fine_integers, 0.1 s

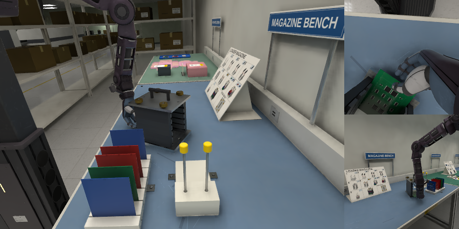R 69 -433 43, -60 -63 -48, 18 48 -86, 14, tips 13 26 105, 20 53 105, 5 53 105, -8 34 56, -18 33 50. Base. Camera -647 -610 415, 90 3 -43, 1 -100 -6
6904,-43274,4281,-6495,-22701,12344,1389,1304,2642,10480,2027,5273,10517,534,5308,10495,-828,3392,5564,-1773,3276,4987,0,0,0

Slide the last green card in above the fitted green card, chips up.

5982,-44990,4246,-6462,-23234,11505,1394,1312,2652,10480,2029,5266,10518,536,5300,10498,-833,3398,5563,-1753,3267,4989,2,1,0
